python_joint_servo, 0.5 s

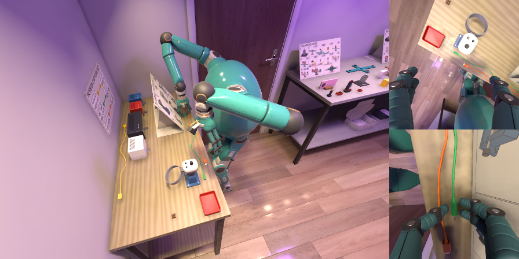R joints 129 41 -131 136 82 -36 107, 281 -112 16, -1 0 -100, 100 8 -1, 19, tips 0 -18 145, 12 17 146, -12 17 146. L joints 106 130 -68 126 -58 106 -33, 224 440 295, 0 0 -100, 53 -85 0, 126, tips 0 75 145, 12 -74 147, -12 -74 147. Torso joints 470. Base. Camera 309 925 837, -7 -72 -69, -99 15 -7
right.servo_j([2.256, 0.710, -2.282, 2.372, 1.436, -0.627, 1.865])
right.gripper.move(0.019)
right.move_thumb(0.000, -0.018, 0.145)
right.move_index(0.012, 0.017, 0.146)
right.move_middle(-0.012, 0.017, 0.146)
left.servo_j([1.854, 2.268, -1.185, 2.194, -1.019, 1.858, -0.582])
left.gripper.move(0.126)
left.move_thumb(0.000, 0.075, 0.145)
left.move_index(0.012, -0.074, 0.147)
left.move_middle(-0.012, -0.074, 0.147)
torso.move(0.470)
base.move(0.000, 0.000, 0.000)

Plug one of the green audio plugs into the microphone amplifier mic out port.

right.servo_j([2.253, 0.709, -2.283, 2.369, 1.435, -0.625, 1.863])
right.gripper.move(0.000)
right.move_thumb(0.000, -0.011, 0.146)
right.move_index(0.012, 0.011, 0.147)
right.move_middle(-0.012, 0.011, 0.147)
left.servo_j([1.854, 2.267, -1.184, 2.193, -1.019, 1.859, -0.582])
